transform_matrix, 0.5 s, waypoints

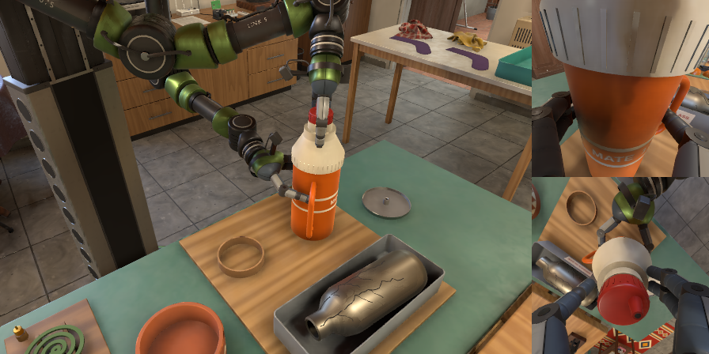R 611 151 1146, 0 0 -100, -50 86 0, 70, tips 0 -44 145, 12 44 146, -12 44 147. L 606 151 1003, 96 20 -19, 20 -98 0, 96, tips 0 55 145, 12 -58 146, -12 -58 146. Base. Camera 936 -453 1520, -49 64 -59, 80 61 -1
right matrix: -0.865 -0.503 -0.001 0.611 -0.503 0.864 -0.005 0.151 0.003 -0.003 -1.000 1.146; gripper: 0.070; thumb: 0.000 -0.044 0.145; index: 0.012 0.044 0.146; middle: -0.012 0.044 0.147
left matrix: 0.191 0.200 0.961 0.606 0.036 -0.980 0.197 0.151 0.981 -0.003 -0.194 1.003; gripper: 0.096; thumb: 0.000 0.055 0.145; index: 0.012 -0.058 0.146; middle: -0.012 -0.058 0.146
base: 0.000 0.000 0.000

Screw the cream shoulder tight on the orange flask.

right matrix: -0.140 -0.990 0.002 0.611 -0.990 0.140 0.003 0.152 -0.003 -0.002 -1.000 1.147; gripper: 0.075; thumb: 0.000 -0.047 0.146; index: 0.012 0.047 0.146; middle: -0.012 0.046 0.147
left matrix: 0.168 -0.500 0.850 0.607 -0.098 -0.866 -0.490 0.153 0.981 -0.001 -0.194 1.002; gripper: 0.081; thumb: 0.000 0.028 0.144; index: 0.012 -0.034 0.147; middle: -0.012 -0.034 0.147
